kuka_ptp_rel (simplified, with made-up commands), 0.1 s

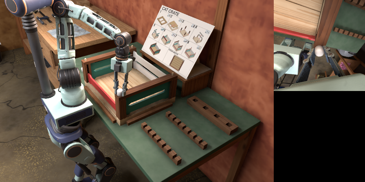R joints 108 -24 57 127 10 67 -87, 222 -204 229, -15 -9 -98, 49 -87 1, 33. Torso joints 365. Base. Camera -309 -1140 1001, 46 67 -58, 83 -56 0

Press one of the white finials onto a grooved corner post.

GRIP(0.0)
